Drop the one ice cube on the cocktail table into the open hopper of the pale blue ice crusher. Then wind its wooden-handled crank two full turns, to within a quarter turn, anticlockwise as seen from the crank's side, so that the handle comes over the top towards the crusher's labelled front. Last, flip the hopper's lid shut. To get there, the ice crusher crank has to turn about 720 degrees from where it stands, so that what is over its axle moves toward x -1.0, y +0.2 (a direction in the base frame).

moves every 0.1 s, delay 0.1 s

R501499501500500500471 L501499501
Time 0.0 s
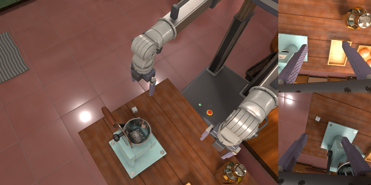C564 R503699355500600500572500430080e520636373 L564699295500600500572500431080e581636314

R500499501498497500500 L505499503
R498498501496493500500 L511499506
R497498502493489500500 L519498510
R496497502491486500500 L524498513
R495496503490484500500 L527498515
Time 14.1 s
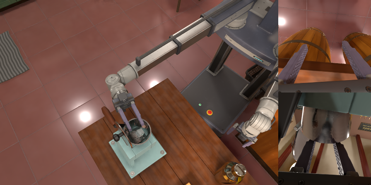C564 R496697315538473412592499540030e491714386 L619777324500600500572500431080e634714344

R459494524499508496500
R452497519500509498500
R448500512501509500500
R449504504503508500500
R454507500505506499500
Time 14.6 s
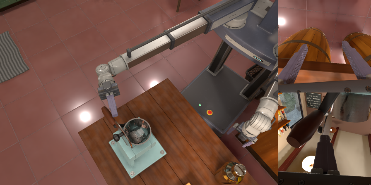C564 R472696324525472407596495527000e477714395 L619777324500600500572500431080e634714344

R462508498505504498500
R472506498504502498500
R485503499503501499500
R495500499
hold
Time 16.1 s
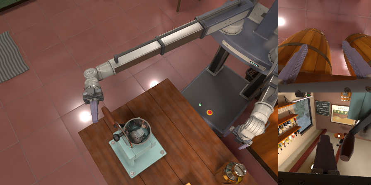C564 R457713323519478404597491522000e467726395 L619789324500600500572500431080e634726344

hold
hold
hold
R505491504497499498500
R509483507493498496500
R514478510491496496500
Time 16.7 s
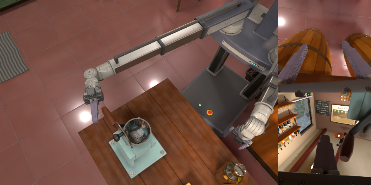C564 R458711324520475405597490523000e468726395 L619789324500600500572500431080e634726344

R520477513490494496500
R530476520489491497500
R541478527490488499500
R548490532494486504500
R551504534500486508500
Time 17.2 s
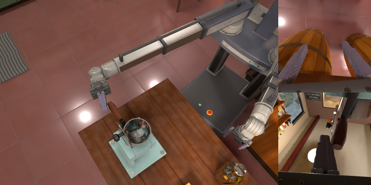C564 R472701333532458415592490539000e475726400 L619789324500600500572500431080e634726344

R549517532505487510500
R546526530509489511500
R540534525512491512500
R532539520514492512500
R521542513516495512500
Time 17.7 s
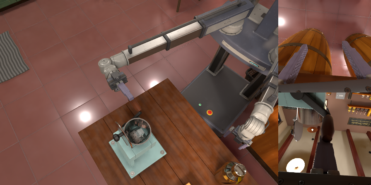C564 R495713348554478419583500556000e484726411 L619789324500600500572500431080e634726344

R512544507517498512500
R503544501517501512500
R496543497516502512500
R489543492516504512500
R484543489516505512500
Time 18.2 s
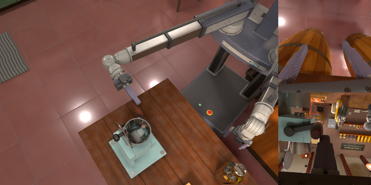C564 R499735350556514418582501557000e486726412 L619789324500600500572500431080e634726344

R479541486516505512500
R474540483515505513500
R466533477512508512500
R458524472508510511500
R453510469502511508500
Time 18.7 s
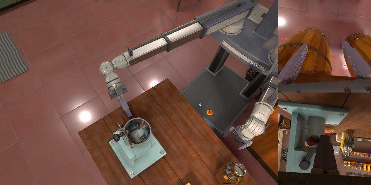C564 R485754341541545420588506548000e480726401 L619789324500600500572500431080e634726344

R451496468496512504500
R452482469491512500500
R455472471486512498500
R463466477484511495500
R473462481483509493500
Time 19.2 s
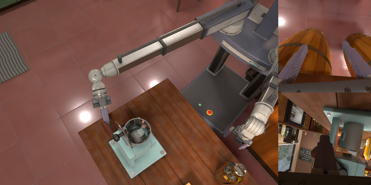C564 R460749325522535409595513528000e468726394 L619789324500600500572500431080e634726344

R482459487483507491500
R488458492482505489500
R495457497482503488500
R500457501483501488500
R506457505483499489500
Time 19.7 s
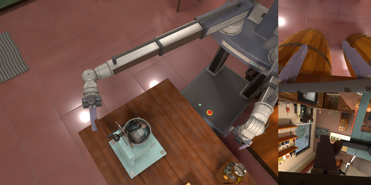C564 R453729320516503401599501516000e465726394 L619789324500600500572500431080e634726344

R511457508483497489500
R516458511483495490500
R521458514483494491500
R530460519483491492500
R539464523484489494500
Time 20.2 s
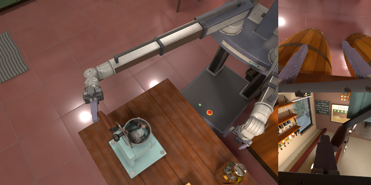C564 R459708326521470407596489525000e469726397 L619789324500600500572500430080e634726344

R547476527489487499500
R552490530494486504500
R554506531501485508500
R552519530506487510500
R547528528510489512500
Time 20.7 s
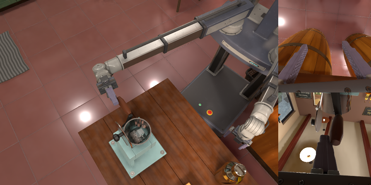C564 R483703340542462418588495547000e479726405 L619789324500600500572500431080e634726344

R543534526512490513500
R532539520514492513500
R522542513516494512500
R511543506517498511500
R503544501517501512500
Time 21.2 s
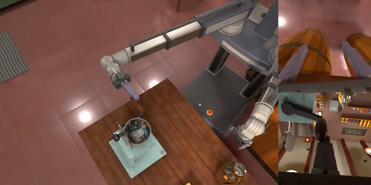C564 R499722351559493419581500559000e485726413 L619789324500600500572500431080e634726344

R495544496516503512500
R489543493516504512500
R484543489516505512500
R479542486516505513500
R472539481515506513500
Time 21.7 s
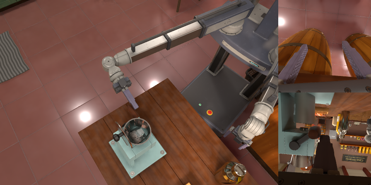C564 R495744347551528419584501554000e485726409 L619789324500600500572500431080e634726344

R464534477513508512500
R457522472507510510500
R452509468502511508500
R451494468495512504500
R452481469490512501500
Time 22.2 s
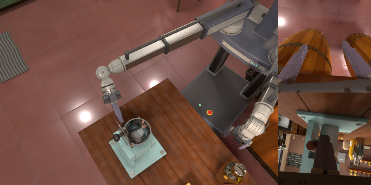C564 R474756334532547418591510541000e475726397 L619789324500600500572500431080e634726344

R457471473486512497500
R463465476484511494500
R474461481483509492500
R481459487483507491500
R490458494483505490500
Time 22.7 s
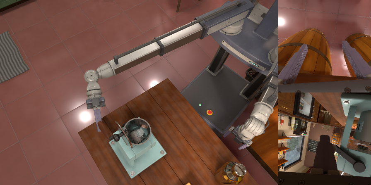C564 R455741321518522404597509521000e465726394 L619789324500600500572500431080e634726344

R495457498482503489500
R501457502482500488500
R506457505483498488500
R511458508483497489500
R515460510484496490500
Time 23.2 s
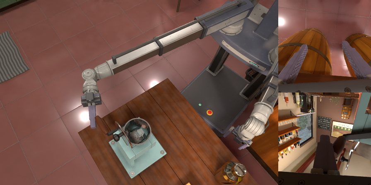C564 R454720321517489402598495518000e466726395 L619789324500600500572500431080e634726344

R516466510486496492500
R514475508490496495500
R503497500499499500500
R493517491508503505500
R491518491508503505500
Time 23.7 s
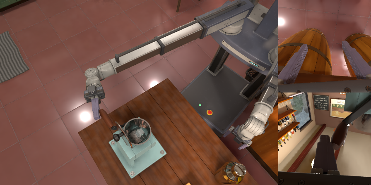C564 R458711324520475405597490523000e467726395 L619789324500600500572500431080e634726344

hold
hold
hold
hold
R500495501e501496501 L500495501e500496500
R500489501e501490500 L500489501e500490500
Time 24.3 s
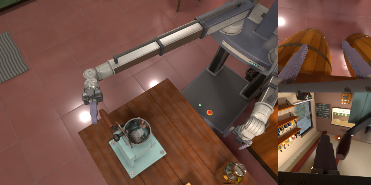C564 R456714322519480404597492521000e466726395 L619789324500600500572500431080e634726344

R501480501e501483500 L500481500e500483500
R501474500e501479500 L501474500e500479500
R501469500e501477499 L501469500e500477500
R501470500e501477499 L501469501e500477500
R501472501e501477500 L500469500e500477500
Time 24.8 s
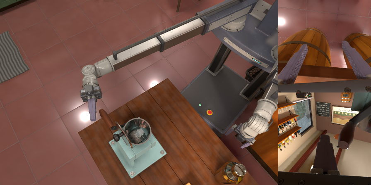C564 R456703322519479404597492521000e466715395 L619779324500600500572500431080e634715344

R501473501e501477500 L500469500e500477500
R501473501e501477500 L500470500e500477500
R501473500e501477500 L501469501e501477501
R501474500e501477500 L501470501e501477501
R501475500e500477500 L501471501e500477500
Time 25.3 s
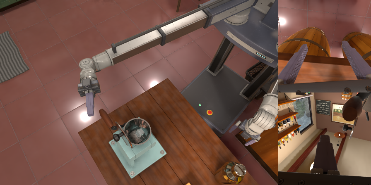C564 R456691322519479404597492521000e466702395 L619766324500600500572500431080e634702344

R500480501e500477501 L501476500e500477500
R500487501e500485501 L501484500e500485500
hold
R501499500
hold
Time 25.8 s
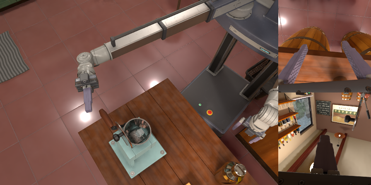C564 R456684322519481404597492521000e466696395 L619759324500600500572500431080e634696344

hold
hold
R508500493502501496500
R516502486503501490500
R524503479505502486500
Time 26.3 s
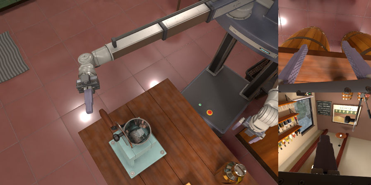C564 R459685319517481403597485520000e470696393 L619759324500600500572500431080e634696344

R526505476505502484500
R529506474506502483500
R528506476505502483500
R529503486503500489500
R529499499
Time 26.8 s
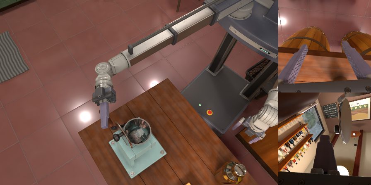C564 R473688308510486401589458515000e487696384 L619759324500600500572500431080e634696344

R529497509499497502500
R528497513498495506500
R528501514500494509500 L500499500
R526506514502495509500
R522511513504496509500
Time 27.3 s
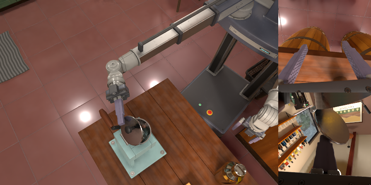C564 R487689314518488402592466521000e496696389 L619759324500600500572500431080e634696344

R519515511506496508500
R515517508507496508500 L501499501
R512517506507496507500
R508515504506496507500
R506512503505497506500
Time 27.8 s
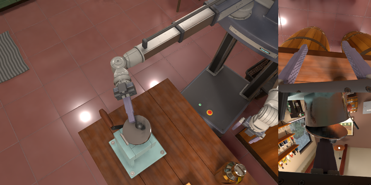C564 R494697317526501403594477525000e499696392 L619759324500600500572500431080e634696344

R503508501503498504500
R503504501502498502500
R502502501501499502500
R501502501501499502500
R501502500
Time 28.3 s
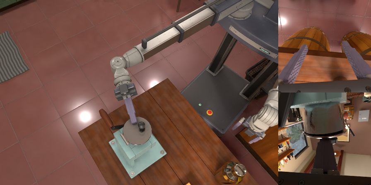C564 R496700318528506404594481527000e498696392 L619759324500600500572500431080e634696344

R501502500501500501500
R501501500501500500500
hold
hold
R499490504496500499500 L500499500
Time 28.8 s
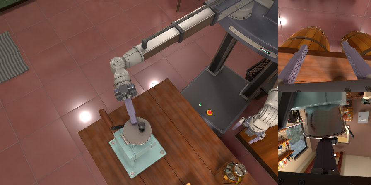C564 R496701318528507404594481527000e498696392 L619759324500600500572500431080e634696344

R498481510492500498540
R494475522489500497540
R492474532489500497540
R490479538491500498540
R489486538494500498540
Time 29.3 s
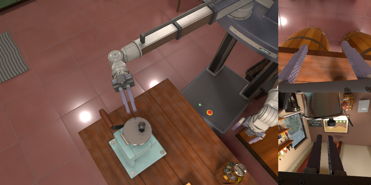C564 R492691330528491405594481530021e496696403 L619759324500600500572500431080e634696344

R490492533497500499540
R493495526499499500540
R497497515499500500540
R499498505500500500532
hold
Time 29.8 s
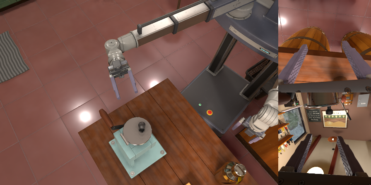C564 R489689341528488405593481530066e493696412 L619759324500600500572500431080e634696344

hold
R501499500
hold
hold
hold
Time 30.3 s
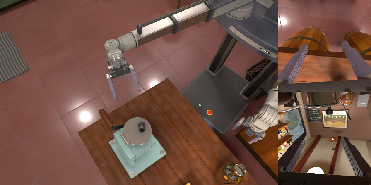C564 R489689341529488405593481530080e493696412 L619759324500600500572500431080e634696344

hold
hold
hold
hold
hold
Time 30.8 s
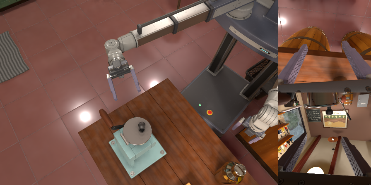C564 R489689340529488405593481530080e493696412 L619759324500600500572500431080e634696344

done
